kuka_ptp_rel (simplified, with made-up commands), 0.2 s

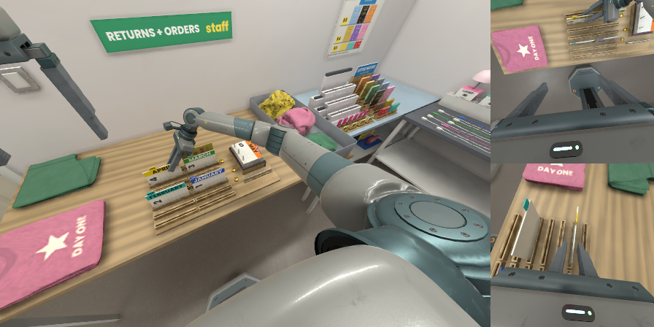R joints 65 19 -67 74 -91 68 -44, 699 38 905, 0 62 -79, 100 -2 -1, 26. L joints 122 37 -85 112 -56 102 -100, 461 155 1279, 0 0 -100, 0 -100 0, 128. Torso joints 741. Base. Camera 126 -36 1463, 59 -31 -75, -46 -89 0

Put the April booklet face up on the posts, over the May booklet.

R: PTP_REL {A1 0.02, A2 -0.07, A3 0.02, A4 -0.13, A5 0.10, A6 0.08, A7 -0.10}
R: GRIP(0.0)
